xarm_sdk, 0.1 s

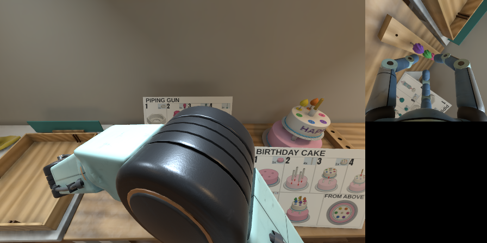R 418 495 941, 65 19 -73, 74 3 67, 37, tips 0 -26 147, 23 14 146, -23 13 146. Base. Head -6 42. Camera 60 202 1447, 74 -7 -67, -10 -100 0
arm.set_servo_cartesian([418.0, 494.7, 940.8, 137.7, -7.2, 98.4])
arm.set_gripper_position(223)
arm.move_thumb(0.0, -26.5, 146.8)
arm.move_index(23.3, 13.5, 146.2)
arm.move_middle(-23.2, 13.1, 146.5)
base.move(0.0, 0.0, 0.0)
head.move(-5.6, 42.4)

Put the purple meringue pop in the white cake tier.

arm.set_servo_cartesian([423.3, 497.3, 917.8, 137.7, -7.1, 98.9])
arm.move_index(23.3, 13.6, 146.2)
arm.move_middle(-23.3, 13.1, 146.4)
base.move(-0.1, 0.1, 0.0)
